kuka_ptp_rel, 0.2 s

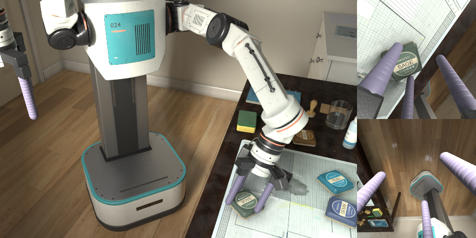R joints 154 -2 -27 77 42 -96 3, 617 -410 323, 0 0 -100, 0 -100 0, 116. L joints 102 -1 26 29 20 -83 -144, 826 50 40, 3 -37 -93, 8 -92 37, 76. Torso joints 568. Camera 1265 -350 665, -75 36 -56, 43 90 2

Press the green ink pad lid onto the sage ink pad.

R: PTP_REL {A1 1.24, A2 -0.87, A3 0.91, A4 2.57, A5 0.56, A6 2.33, A7 -0.17}
L: PTP_REL {A1 0.92, A2 0.21, A3 0.07, A4 0.80, A5 0.03, A6 -0.12, A7 0.25}
L: GRIP(69.0)
